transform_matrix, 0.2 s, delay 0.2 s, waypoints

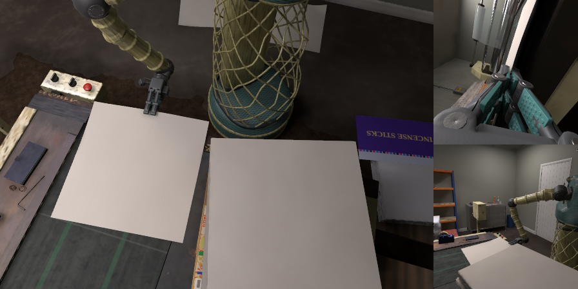R 178 -684 29, 77 -63 0, 0 0 -100, 2. Camera 903 -795 1196, -36 22 -91, 48 88 2
matrix: -0.634 -0.002 0.774 0.178 -0.774 -0.001 -0.634 -0.684 0.002 -1.000 -0.001 0.029; gripper: 0.002

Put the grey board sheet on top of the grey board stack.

matrix: -0.634 -0.003 0.774 0.204 -0.774 -0.002 -0.634 -0.698 0.003 -1.000 -0.001 0.119; gripper: 0.000
